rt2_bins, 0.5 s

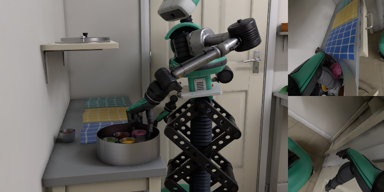R 193 -256 604, -16 -4 -99, 97 17 -17, 96, tips 15 -12 123, 21 106 124, 4 106 125, -13 107 122, -28 104 102. L 199 544 867, 6 13 -99, -85 52 2, 33, tips 15 -14 124, 15 -79 126, 6 -45 63, -11 -42 56, -22 -42 51. Base. Camera 28 1522 1211, 15 -97 -21, -99 -15 -2

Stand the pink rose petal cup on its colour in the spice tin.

0 128 128 128 128 128 128 0 128 128 128 128 128 128 128 128 128 128 128 128 128 128 128 128 129 122 128 128 128 208 128 128 128 128 128 128 128 128 128 128 128 128 128 128 128 128 128 128
